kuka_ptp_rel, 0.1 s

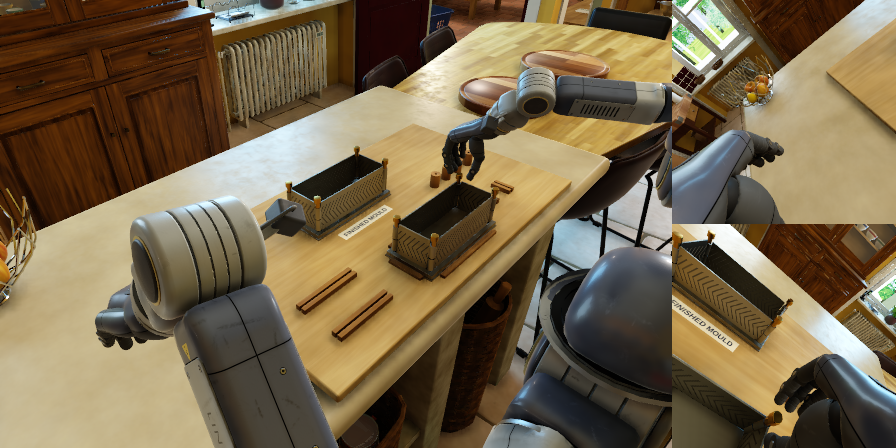R joints 78 88 -88 107 66 -61 37, 497 -338 129, 2 -1 -100, 100 -5 2, 29, tips 14 23 125, 21 67 126, 4 67 126, -13 68 121, -28 69 109. L joints 86 84 -52 104 83 -93 14, 420 402 269, 0 0 -100, -100 0 0, 96, tips 15 12 123, 21 -106 124, 4 -106 125, -13 -107 122, -28 -104 102. Torso joints 614. Base. Camera 81 538 677, 54 -60 -60, -75 -66 -1

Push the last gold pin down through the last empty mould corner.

R: PTP_REL {A1 1.04, A2 1.86, A3 2.30, A4 1.04, A5 2.73, A6 -1.54, A7 -0.40}
R: GRIP(50.0)
R: SET_thumb({thumb_x 0.5, thumb_y -5.5, thumb_z 0.3})
R: SET_index({index_x 0.1, index_y 7.3, index_z 0.0})
R: SET_middle({middle_x 0.0, middle_y 7.0, middle_z 0.0})
R: SET_ring({ring_x 0.0, ring_y 7.3, ring_z 0.0})
R: SET_little({little_x 0.0, little_y 6.3, little_z 0.0})
L: PTP_REL {A1 0.05, A2 -0.08, A3 -0.04, A4 0.09, A5 -0.04, A6 0.03, A7 0.00}
